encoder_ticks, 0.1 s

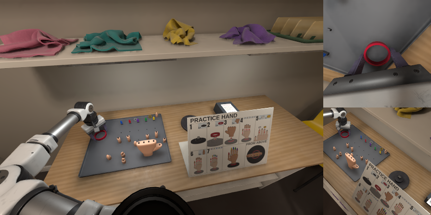R joints -73 90 100 85 89 79 124, 735 296 18, 1 0 -100, -70 71 -1, 71. Torso joints 632. Base. Camera 252 -13 630, 73 -12 -67, -16 -99 0
1218,3071,3190,3012,3063,2948,3454,71,632,0,0,2048

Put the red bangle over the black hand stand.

1218,3071,3190,3012,3062,2949,3455,58,632,0,0,2048
